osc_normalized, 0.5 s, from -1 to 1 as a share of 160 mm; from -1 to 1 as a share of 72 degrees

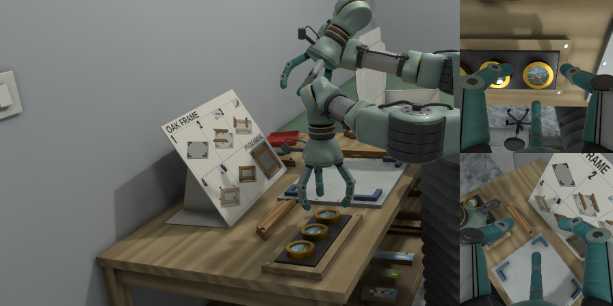R 504 -137 285, 68 12 -72, -8 -97 -24, 73, tips 0 -45 147, 39 22 146, -38 22 147. L 511 42 64, 6 -1 -100, -9 -100 1, 80, tips 0 48 147, 42 -24 146, -42 -24 146. Base. Camera 801 1250 571, -7 -96 -29, -98 11 -14

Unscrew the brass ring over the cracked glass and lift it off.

[0.000, 0.001, 0.002, 0.000, 0.000, 0.000, -0.04, 0.000, 0.000, 0.000, 0.000, 0.000, 0.000, 0.000, 0.000, 0.000, -0.004, 0.002, -0.016, 0.005, 0.023, -0.037, -0.13, 0.000, 0.000, 0.000, 0.000, 0.000, 0.000, 0.000, 0.000, 0.000, 0.000, 0.000, 0.000]
